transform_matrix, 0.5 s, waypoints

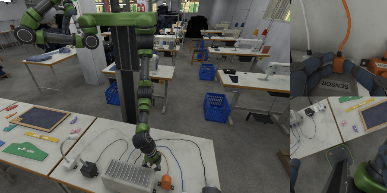R 237 -232 1529, 28 -1 -96, -32 -94 -8, 126, tips 0 -75 146, 12 74 147, -12 74 147. L 669 365 869, 8 -10 -99, 6 99 -10, 11, tips 0 14 144, 12 -14 146, -12 -15 146. Base. Camera 1058 434 1646, -81 -19 -56, -21 98 -2
right matrix: 0.904 -0.321 0.283 0.237 -0.331 -0.944 -0.013 -0.232 0.272 -0.082 -0.959 1.529; gripper: 0.126; thumb: 0.000 -0.075 0.146; index: 0.012 0.074 0.147; middle: -0.012 0.074 0.147
left matrix: -0.995 0.055 0.083 0.669 0.047 0.994 -0.102 0.365 -0.088 -0.098 -0.991 0.869; gripper: 0.011; thumb: 0.000 0.014 0.144; index: 0.012 -0.014 0.146; middle: -0.012 -0.015 0.146
base: 0.000 0.000 0.000

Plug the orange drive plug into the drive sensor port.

right matrix: 0.904 -0.321 0.283 0.237 -0.331 -0.944 -0.012 -0.232 0.271 -0.082 -0.959 1.529
left matrix: -0.994 0.057 0.091 0.688 0.047 0.994 -0.102 0.363 -0.097 -0.097 -0.991 0.870; gripper: 0.000; thumb: 0.000 -0.018 0.123; index: 0.012 0.014 0.131; middle: -0.012 0.012 0.132
base: 0.000 0.000 0.001
